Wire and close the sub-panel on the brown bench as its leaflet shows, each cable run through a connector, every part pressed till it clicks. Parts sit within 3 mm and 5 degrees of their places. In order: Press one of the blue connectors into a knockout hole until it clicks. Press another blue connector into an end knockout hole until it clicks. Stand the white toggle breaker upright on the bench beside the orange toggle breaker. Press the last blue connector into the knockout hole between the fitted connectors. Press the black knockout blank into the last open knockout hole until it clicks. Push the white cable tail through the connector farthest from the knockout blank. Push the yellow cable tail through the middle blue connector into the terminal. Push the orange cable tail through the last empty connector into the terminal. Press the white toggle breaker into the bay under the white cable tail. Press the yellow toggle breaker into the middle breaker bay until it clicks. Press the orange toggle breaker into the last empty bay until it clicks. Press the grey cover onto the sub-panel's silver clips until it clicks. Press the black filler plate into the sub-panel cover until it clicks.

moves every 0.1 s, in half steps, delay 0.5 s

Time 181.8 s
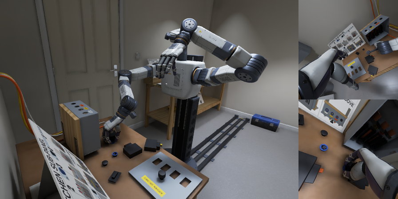C518 R455618421500600500412500452028t515523625i524565626m507568625r491540562l478539556e459549512 L522525416500600500572500569096t515512623i521394624m504394625r487393622l472396602e611514409

hold
R500494500r499501501
R500460500
R500430500
R500442500
R502476501
hold
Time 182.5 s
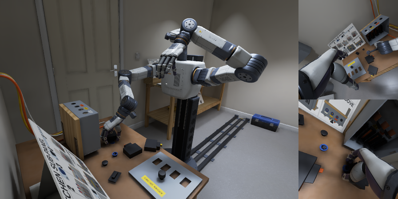C518 R455618421500600500412500452043t515518625i523576626m507576625r491540565l479539560e459549512 L522525416500600500572500569096t515512623i521394624m504394625r487393622l472396602e611514409

hold
hold
R505500504
R509500505
hold
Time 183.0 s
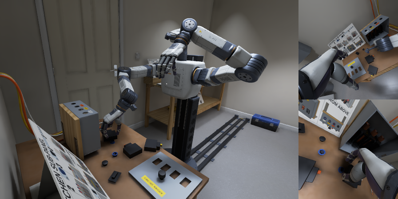C518 R456608421500600500412500452043t515518625i523576626m507576625r490540566l479539560e458544513 L522525416500600500572500569096t515512623i521394624m504394625r487393622l472396602e611514409

R502500501
hold
hold
R500510500
R502524501
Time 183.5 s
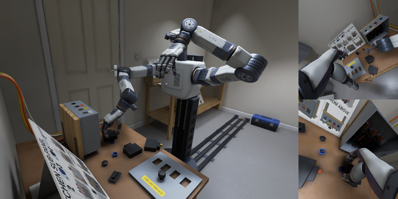C518 R456608421500600500412500452043t515518625i523576626m507576625r490540566l479539560e457544513 L522525416500600500572500569096t515512623i521394624m504394625r487393622l472396602e611514409

R502536501
R500538500
R500536500
R500530500
R502522501
R500516500
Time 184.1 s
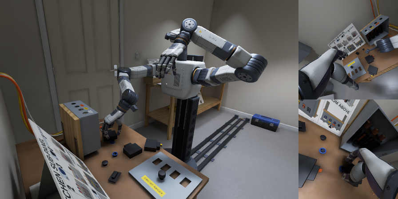C518 R457610422500600500412500452043t515518625i523576626m507576625r490540566l479539560e458545513 L522525416500600500572500569096t515512623i521394624m504394625r487393622l472396602e611514409

hold
hold
Ri501500500
hold
hold
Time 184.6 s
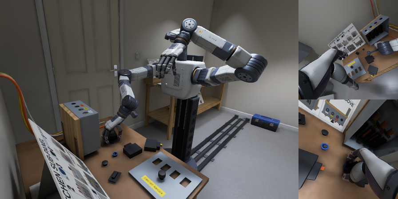C518 R457619422500600500412500452043t515518625i523576626m507576625r490540566l479539560e459549512 L522525416500600500572500569096t515512623i521394624m504394625r487393622l472396602e611514409

R500498500t500506500i500494500m500495500
R500494500
Rt500506500i500494500m500495500
Rt500505500i500494500m500495500
Rt500505500i500494500m500495500
Rt500505500i500494500m500495500
Rt500506500i500494500m500495500
Rt500505500i500494500m500495500
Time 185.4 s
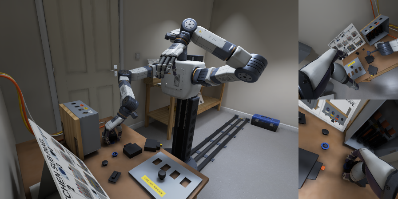C518 R457619422500600500412500452033t515523625i524570626m507571625r490540566l479539560e459549512 L522525416500600500572500569096t515512623i521394624m504394625r487393622l472396602e611514409

Rt500506500i500494500m500495500
Rt500501500m500497500
Rt500506498i499497499m499498499l500500499
Rt500508497i499497498r500500497l500500497
Rt501511497i499496498m500496498
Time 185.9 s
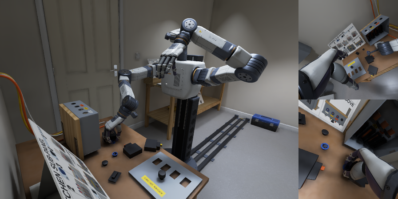C518 R457618422500600500412500452019t515529625i524562626m507564625r490540566l479539560e459549512 L522525416500600500572500569096t515512623i521394624m504394625r487393622l472396602e611514409

Rt501504499i500498499m500498499r500500499l501500500
Rt500498501i500499501m500500501r500500502l500500502
Rt500496500i500502500m500502500
Rt500495500i500504500m500504500
Rt500490499i500513499m500510499
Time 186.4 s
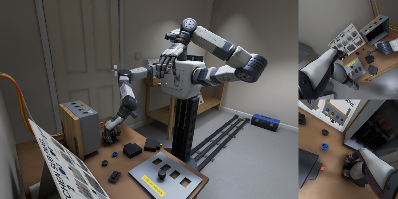C518 R457618422500600500412500452014t515532625i524559626m506562626r490540564l479539558e459549512 L522525416500600500572500569096t515512623i521394624m504394625r487393622l472396602e611514409

Rt500488500i500516500m500512500
Rt500492500r500500501
Ri499505500
hold
hold
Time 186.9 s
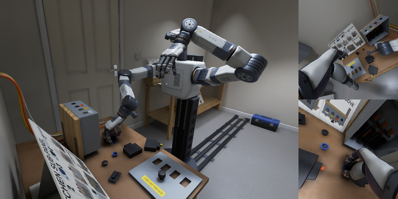C518 R457618422500600500412500452021t515527625i524562626m506565626r490540565l478539559e459549512 L522525416500600500572500569096t515512623i521394624m504394625r487393622l472396602e611514409

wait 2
Rt500501500
hold
R500478500
R500442500
R500432500
R500460500
R500490500
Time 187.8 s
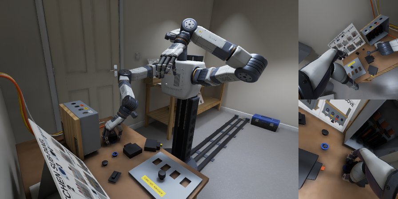C518 R457618422500600500412500452043t515518625i523576626m506576626r490540566l478539559e459549512 L522525416500600500572500569096t515512623i521394624m504394625r487393622l472396602e611514409

hold
hold
hold
Li499500500m500507500r500502500
Li497500500m500533494r500520501l501508504
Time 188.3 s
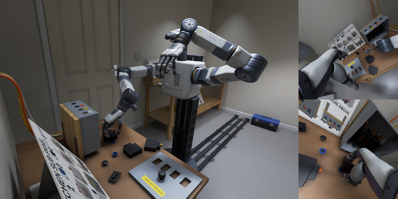C518 R457608422500600500412500452042t515518625i523576626m506576626r490540566l478539559e457543513 L522525416500600500572500569096t515512623i521394624m504394625r487393622l472396602e611514409

Li495500500m501555473r501551487l503537506
Lm502550457r502562457l507561486
Li497500500m502526461r502540448l506552460
Lm501508479r502514464l504525456
Lr501501487l500503475
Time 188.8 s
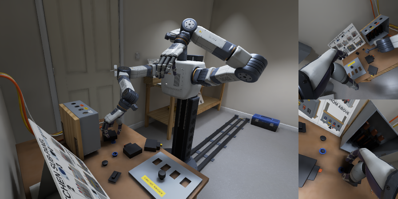C518 R457608421500600500412500452042t515518625i523576626m506576626r490540566l478539559e457543513 L522525416500600500572500569096t515512623i520394624m504399625r488395622l472396602e611514409

Lm500500495l501500492
R499498504 L498504499t500495501i500509501r500499496l500500495
R495488521e483496517 L487520500506502502500t500488501i500516501l500500496
R487476544e464490540 L473540499511506506500t500485501i500515501
R480462569 L457562495516510510500t500487500i500513500
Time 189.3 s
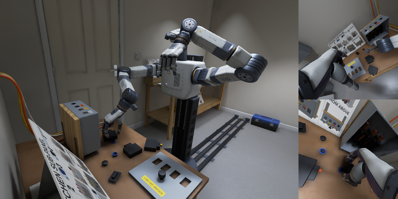C518 R457608421500600500412500452042t515518625i523576626m506576626r490540566l478539559e457543513 L522525416500600500572500569072t515512623i515395624m506456579r490460571l479462567e611514409

R476452587500498500500 L445578493519512511500t500488500i500513500
R473444594 L441584494521514512500t500487500i500512500e496542488
R473446599503498499500 L440588496523514512500t500488500i500505500
R474446597503498499500 L442586496522514514500t500501500
R473446599 L440590496522514514500t500492499i501511498m500500499r500500499l500500499
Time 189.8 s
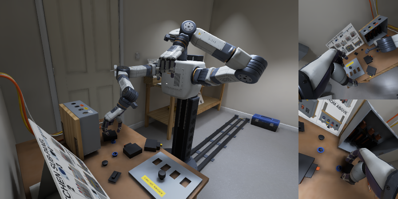C518 R455605427500600500412500452042t515518625i523576626m506576626r490540566l478539559e451541520 L518530416498600505574499567050t515499624i515411625m506456574r490460566l479461560e610518408

R474446597500496500500 L438588495522514514500t500498500i500503500m500501500r500501500l501500500
R474446597 L438588495523514512500t500496500
R472444598 L439590493521512512500t500490499i500508499m500500499r500500499l500500499e470548494
R474446597503498499500 L441588494521512514500t500499500i500498500m500499500r500499500l500499500e465550498
R474446597 L439590493522512514500l500500501e460556500
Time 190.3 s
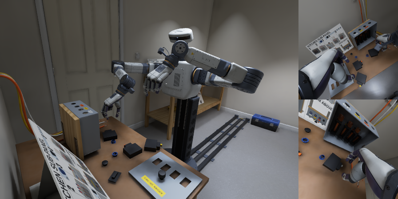C518 R449592451500600500413500450042t515518625i523576626m506576626r490540566l478539559e439532544 L503551415489596525582495557031t515486624i515423625m506456574r490460566l479461560e607530405

R475448595503498499500 L440588496522514514500m500500501r500500501l500500501e456560504
R473448594 L438588495521514512500
R472446596501496498500 L438588495521512512500
R472446596 L438588495522512514500
R472446596 L440590496522512514500
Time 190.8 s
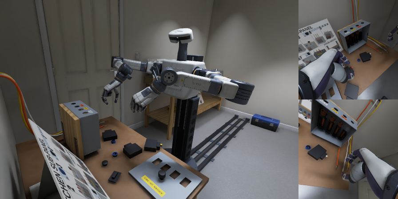C518 R442578476500600500414499448042t515518625i523576626m506576626r490540566l478539559e436526571 L487574414484588545589494545020t515478624i516429625m506456574r490460565l479461559e598544404

R475446595502498501500 L438590495521514512500
R474446597 L438588495521514512500
R474448597500498500500 L450570497516510510500
R473448594500498500500 L466552499510506508500
R480456576 L484526498505502504500
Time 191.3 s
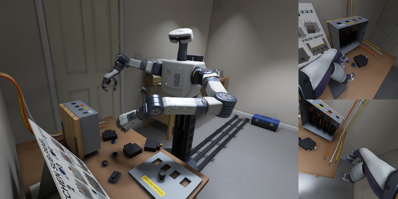C518 R436564501500600500416500446042t515518625i523576626m506576626r490540566l478539559e440526598 L471595414481575563594496533025t515481624i516425625m506456574r490460566l479461560e582561409

R488470553
R493484525
R497494508
hold
hold
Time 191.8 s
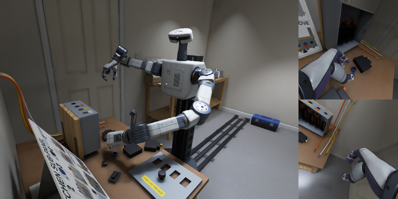C518 R429551525500600499417499445042t515518625i523576626m506576626r490540566l478539559e450530619 L459613414482563575597500523025t515481624i516425625m506456574r490460566l479461560e563573419

hold
L497506508
L495514515
L493522525
L493522527
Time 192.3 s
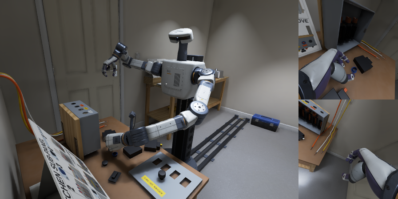C518 R428548530500600500417500445042t515518625i523576626m506576626r490540566l478539559e451531621 L459613414482563575597500524025t515481624i516425625m506456574r490460566l479461560e563573419

L493520525
L495516520e502504501
L498512512
L498508506
L499504504
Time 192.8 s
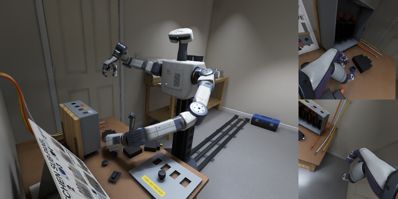C518 R428548530500600500416500445042t515518625i523576626m506576626r490540566l478539559e451531621 L458617418482563575597500524025t515481624i516425625m506456574r490460566l479461560e563575420

hold
hold
hold
Lt500495500i500504500
hold
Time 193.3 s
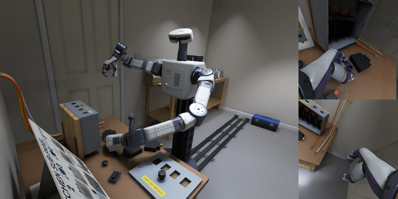C518 R428548530500600500416500445042t515518625i523576626m506576626r490540566l478539559e451531621 L457619421481563575597500524025t515481624i516425625m506456574r490460566l479461560e564576420

Lt500495500
Lt500496500i500504500
Lt500496500i499504500
Lt500496500
Lt500496500i500504500
Lt500496500i500504500
Lt500496500i500504500
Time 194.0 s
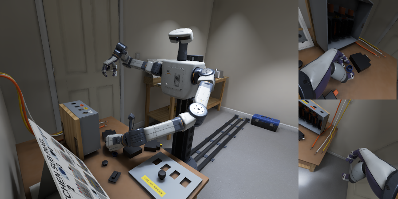C518 R428548530500600500416500445042t515518625i523576626m506576626r490540566l478539559e451531621 L457619421482563575597500524018t515476624i516429625m506457574r490460566l479461560e564576420

Lt500496500i500504500
Lt500501500i500501500
Lt500497499i501504499m500500499r500500499l500500499
Lt500495498i501505498m500500497r500500497l500500497
Lt500493498i500506498
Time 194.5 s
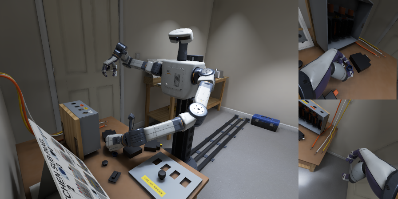C518 R428548530500600500416500445042t515518625i523576626m506576626r490540566l478539559e451531621 L457619421482563575597500524010t515470624i515434625m506457574r490460566l479461560e564576420

Li500505499m500500497r500500497l501500497
Lm500500497r500500497l501499498
Lm500500497l500499498
Lt500495499m500500497r500499498l500499498
hold
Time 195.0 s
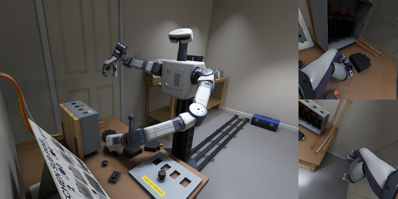C518 R428548530500600500416500445042t515518625i523576626m506576626r490540566l478539559e451531621 L457619421482563575597500524007t516468624i516437625m506456572r490460564l479461557e564576420

L500500500t500496499i500504499r499499499
L500490500
L504478501498500499500
L521464512484500497500
L540458525469500493500
L541464527455500490500
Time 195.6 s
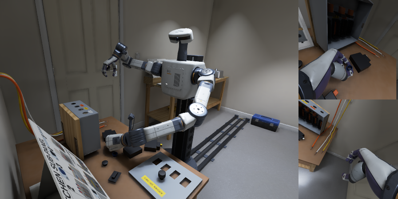C518 R428548530500600500416500445042t515518625i523576626m506576626r490540566l478539559e451531621 L457619421482563575597500524007t515468624i515436625m506456567r490459560l479460554e564576420

L530478523449500488500
L513488517446500485500
L505492515444502484500e489424483
L500494511443502486500i501504499m500500501
L500496511443500486500t501495499i501505499
